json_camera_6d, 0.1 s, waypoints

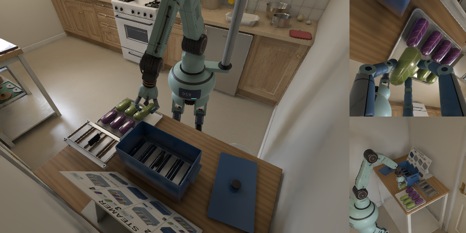R -142 -43 899, -20 67 72, -84 -49 22, 47, tips 0 -34 147, 26 16 146, -25 16 146. Base. Camera 750, 0 -69 -72
{"arm": {"position": [-0.142, -0.043, 0.899], "rotation": [-0.499, 0.561, -0.661, -0.844, -0.488, 0.222], "gripper": 0.047, "thumb": [0.000, -0.034, 0.147], "index": [0.026, 0.016, 0.146], "middle": [-0.025, 0.016, 0.146]}, "base": [0.000, 0.000, 0.000]}

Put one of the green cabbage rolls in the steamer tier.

{"arm": {"position": [-0.143, -0.054, 0.849], "rotation": [-0.499, 0.494, -0.712, -0.844, -0.463, 0.271], "gripper": 0.033, "thumb": [0.000, -0.029, 0.145], "index": [0.024, 0.014, 0.145], "middle": [-0.023, 0.013, 0.145]}, "base": [0.000, 0.000, -0.001]}
